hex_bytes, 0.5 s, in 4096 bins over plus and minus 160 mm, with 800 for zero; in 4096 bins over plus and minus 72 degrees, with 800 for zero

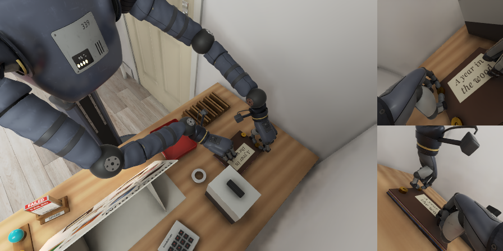R 192 722 351, 48 85 -21, 77 -52 -37, 0, tips 21 44 80, 17 51 125, 6 44 75, -10 40 66, -22 39 60. L 316 725 402, 0 100 1, -59 -1 81, 8, tips 18 -31 107, 18 -62 108, 6 -45 63, -10 -43 56, -22 -41 51. Base. Camera 743, 3 82 57, 100 -3 0

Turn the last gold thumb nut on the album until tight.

800800800800800800FFF8008008008008008008008008008008008008008008008017EC8008097F9C03FFF8008008007FA7F280D800800800800800800800800800800800800
